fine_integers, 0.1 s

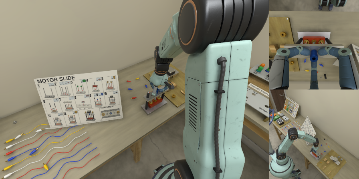R 380 -210 131, -1 0 -100, 48 87 0, 24, tips 0 -20 132, 17 10 132, -17 10 132. Base. Camera 38 167 696, 56 -37 -74, -55 -84 0
37961,-21021,13100,-7852,-30354,16,2372,0,-2019,13152,1735,961,13178,-1707,957,13157,0,0,0

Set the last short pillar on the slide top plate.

37961,-21021,13800,-7852,-30355,16,2517,0,-2082,13232,1834,1005,13263,-1806,1002,13242,-3,-7,0
